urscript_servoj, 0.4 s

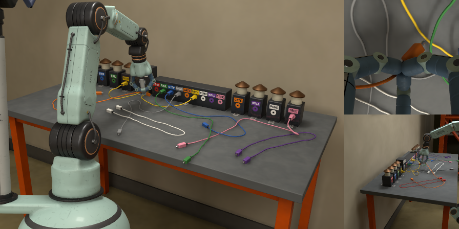R joints 21 5 96 3 57 94, 483 -175 66, 13 -10 -99, -43 -90 3, 1, tips 0 -7 132, 8 4 129, -6 7 133. Torso joints 17. Base. Camera -1051 -278 582, 93 -1 -37, -1 -100 2
servoj([0.3652, 0.0948, 1.6685, 0.0440, 0.9882, 1.6457])
rq_move(254)
set_thumb([0.000, -0.007, 0.132])
set_index([0.008, 0.004, 0.129])
set_middle([-0.006, 0.007, 0.133])
set_torso([0.017])
set_base([0.000, 0.000, 0.0000])

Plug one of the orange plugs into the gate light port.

servoj([0.6206, 0.0767, 1.7495, 0.2954, 0.8978, 1.1751])
rq_move(255)
set_thumb([0.000, 0.000, 0.127])
set_index([0.003, 0.002, 0.126])
set_middle([0.004, -0.002, 0.124])
set_base([0.000, 0.000, -0.0001])
